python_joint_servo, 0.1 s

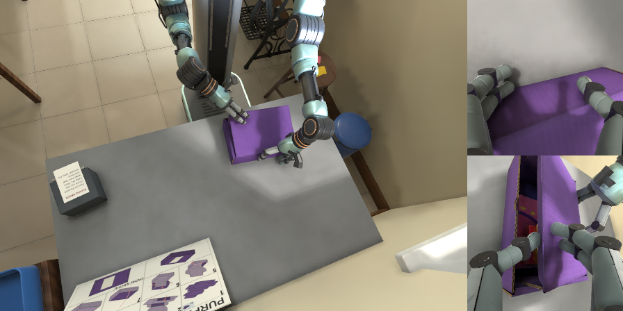R joints -16 -6 120 39 -71 -17, 444 -68 115, 51 64 -58, 78 -5 62, 15, tips 0 -12 141, 12 15 143, -12 24 145. L joints 42 -15 44 12 -83 88, 607 1 43, 0 -39 -92, -18 -91 38, 78, tips 0 48 146, 12 -47 147, -12 -47 147. Torso joints 751. Base. Camera 811 -310 895, -28 20 -94, 30 95 11
right.servo_j([-0.280, -0.105, 2.092, 0.675, -1.243, -0.291])
right.gripper.move(0.015)
right.move_thumb(0.000, -0.012, 0.141)
right.move_index(0.012, 0.015, 0.143)
right.move_middle(-0.012, 0.024, 0.145)
left.servo_j([0.726, -0.258, 0.766, 0.204, -1.440, 1.532])
left.gripper.move(0.078)
left.move_thumb(0.000, 0.048, 0.146)
left.move_index(0.012, -0.047, 0.147)
left.move_middle(-0.012, -0.047, 0.147)
torso.move(0.751)
base.move(0.000, 0.000, 0.000)

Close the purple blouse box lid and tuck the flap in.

right.servo_j([-0.091, -0.075, 1.989, 0.647, -1.576, 0.052])
right.gripper.move(0.000)
right.move_thumb(0.000, -0.008, 0.140)
right.move_index(0.012, 0.011, 0.142)
right.move_middle(-0.012, 0.014, 0.143)
left.servo_j([0.735, -0.256, 0.747, 0.208, -1.432, 1.531])
left.gripper.move(0.079)
left.move_thumb(0.000, 0.049, 0.146)
left.move_index(0.012, -0.048, 0.147)
